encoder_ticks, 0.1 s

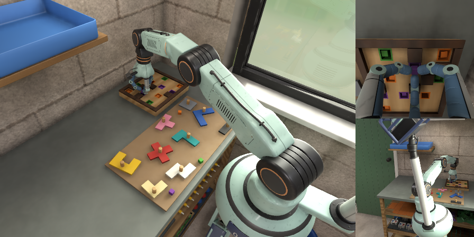R joints 112 70 41 14 75 8, -282 -649 45, 7 0 -100, -57 -82 -4, 13, tips 0 -15 133, 13 7 133, -12 7 132. Torso joints 196. Base. Camera 430 -88 737, -64 -33 -69, -51 86 7
3327,2842,2513,2207,2903,2140,13,0,-15,133,13,7,133,-12,7,132,196,0,0,2048

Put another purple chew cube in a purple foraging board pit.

3327,2847,2511,2207,2900,2142,0,0,-13,131,9,5,131,-9,5,131,196,0,0,2048
